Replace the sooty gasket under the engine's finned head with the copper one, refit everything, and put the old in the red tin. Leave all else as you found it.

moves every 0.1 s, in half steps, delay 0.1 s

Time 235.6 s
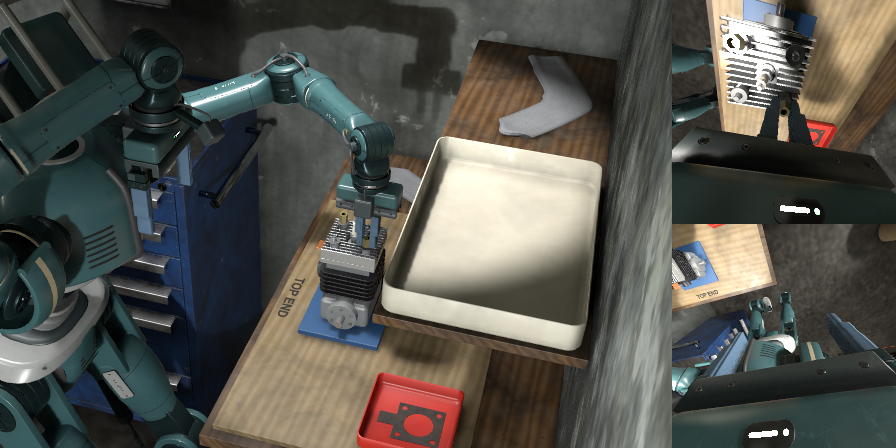C536 R448681503500600499470499405110e390655465 L523757582500600500592500460013e485706647

L500500500499606498500
L500500500499606498500
L498500501499606498500
L498500501499606498500e501504502
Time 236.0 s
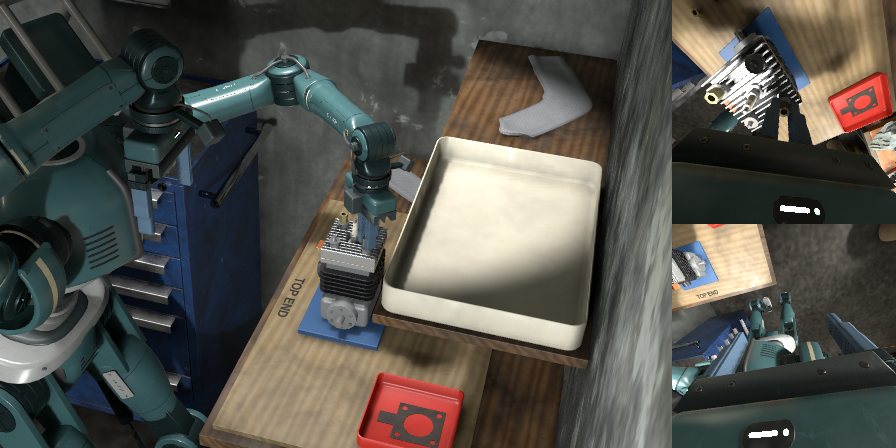C536 R448681503500600499470499405110e390655465 L523757582499600500536500407013e485707646

L498500501499604498500
L499500502499604498500
L499500502499606498500
L499500502499558498510
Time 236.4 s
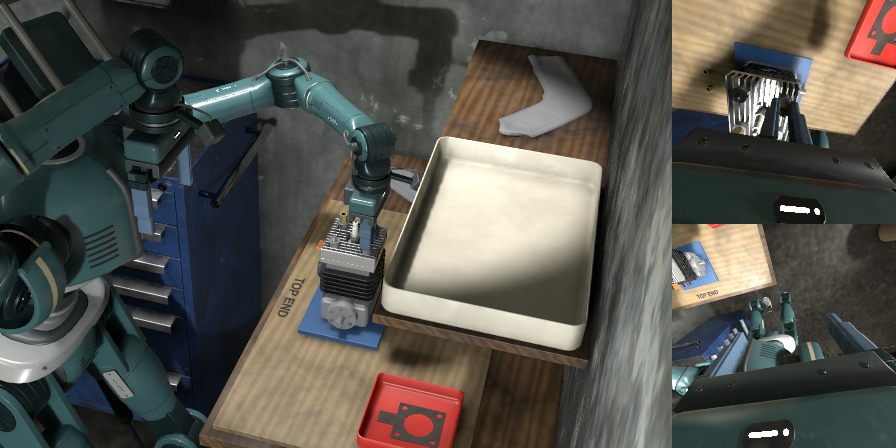C536 R448681503500600499470499405110e390654465 L523757582499600500459500409013e485708646

L499500502500472500509e497492503
L500500500498414501500
L501500498500398500500
L500500500500396500500
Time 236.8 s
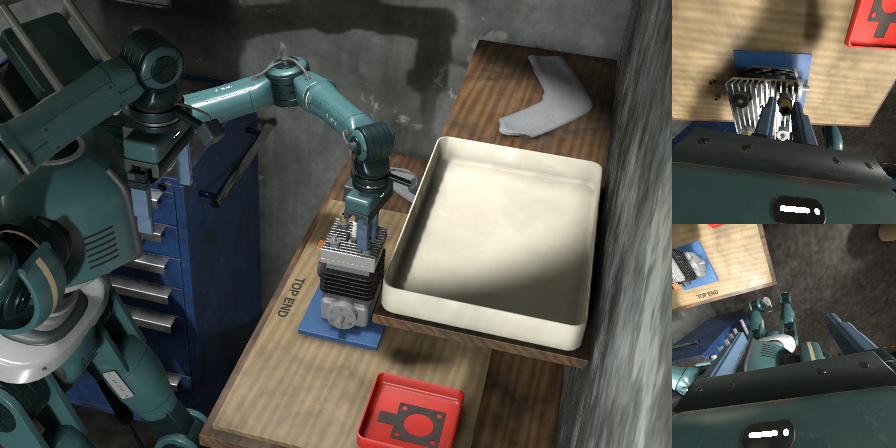C536 R448681503500600499470499405110e390655465 L522757582500600500463500407022e485708647

L500500500500394500500
L500500500498394501500e498488501
L500500500498396501500
L500500500500396500500
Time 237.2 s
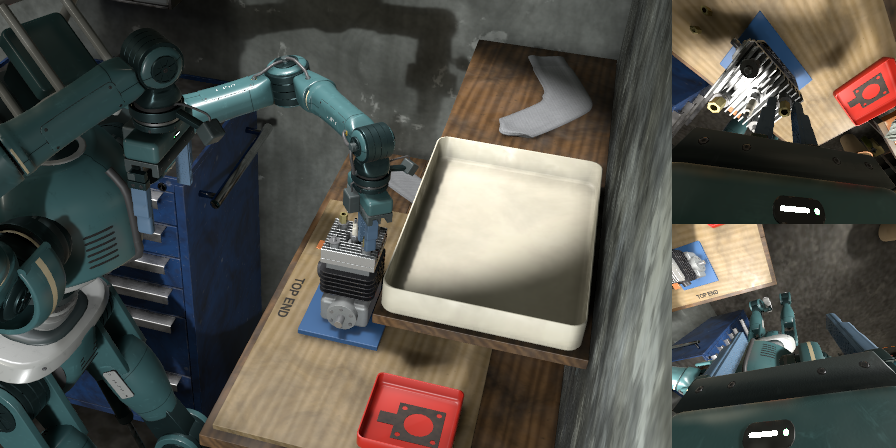C536 R448681503500600499470499405110e390655465 L523757582500600500541500409022e485706647

L500500500500394500500
L500500500498396501500
L500500500498396501500
L500500500501444502478
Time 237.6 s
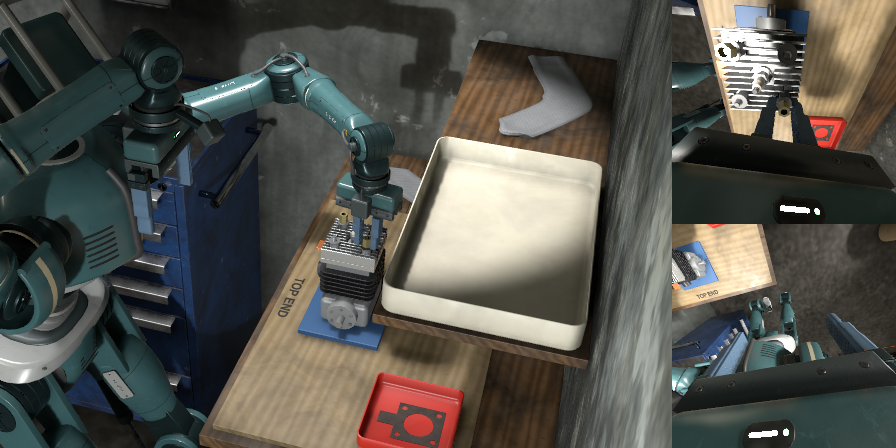C536 R448681503500600499470499405110e390655465 L522757582500600500594500465022e485705647

L500500500500526500500
L500500500500584500500e500500500
L500500500500604500500
L500500500501606498500
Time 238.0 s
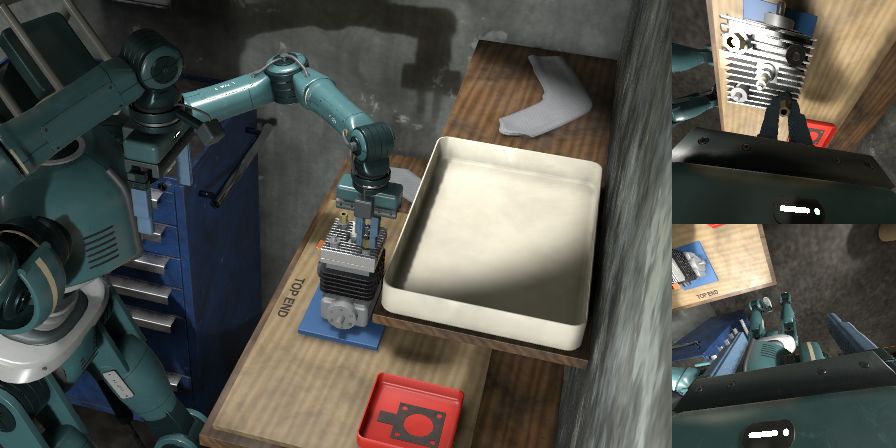C536 R448681503500600499470499405110e390655465 L522757582500600500592500460013e485705647

L500500500501606498500
L500500500499606498500
L501500502499604498500e500500500
L501500502499604498500
